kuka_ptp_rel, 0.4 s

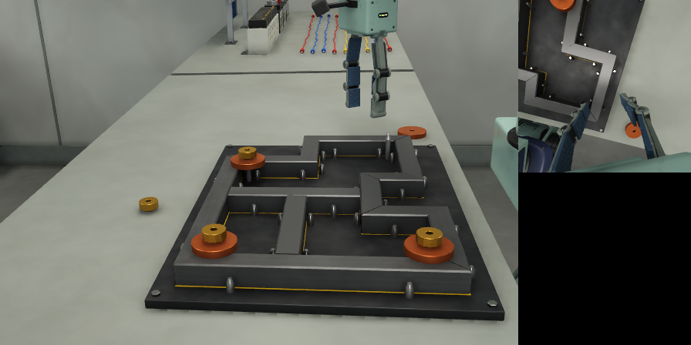R joints -5 24 -63 124 30 50 73, 279 -282 956, 0 2 -100, 51 -86 -1, 69. Torso joints 349. Base. Camera 318 793 1251, 13 -92 -37, -99 -13 -5

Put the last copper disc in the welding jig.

PTP_REL {A1 23.73, A2 5.58, A3 6.50, A4 -7.06, A5 3.44, A6 1.60, A7 -21.47}
